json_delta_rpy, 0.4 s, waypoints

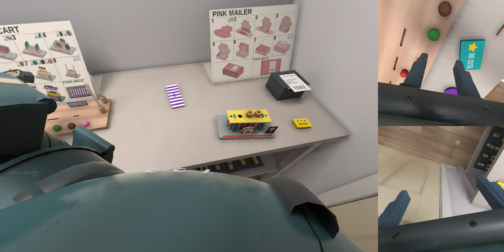R 331 -335 1143, 0 0 -100, 30 95 0, 110. L 100 630 895, 1 -1 -100, -58 -82 0, 44. Base. Head 31 53. Camera 94 38 1277, 52 31 -80, 51 -86 0

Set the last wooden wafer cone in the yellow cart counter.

{"right": {"position": {"x": 0.0, "y": 0.1, "z": -0.7}, "rotation": {"roll": -0.1, "pitch": 0.0, "yaw": 0.0}}, "left": {"position": {"x": -55.7, "y": 83.8, "z": -6.6}, "rotation": {"roll": 0.5, "pitch": 0.4, "yaw": 3.3}}, "head": {"pan": -0.1, "tilt": -0.1}}
